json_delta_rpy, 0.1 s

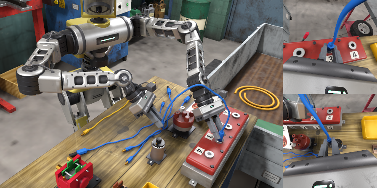R 559 -84 146, 63 36 -69, 50 -87 0, 12. L 704 84 105, 74 -7 -67, -9 -100 0, 18. Base. Camera 1054 -646 767, -61 56 -56, 64 76 7

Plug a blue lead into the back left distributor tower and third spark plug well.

{"right": {"grip": 0.00}, "left": {"position": {"x": -0.4, "y": 0.1, "z": -1.4}, "rotation": {"roll": 0.1, "pitch": 0.3, "yaw": 0.0}, "grip": 0.00}}
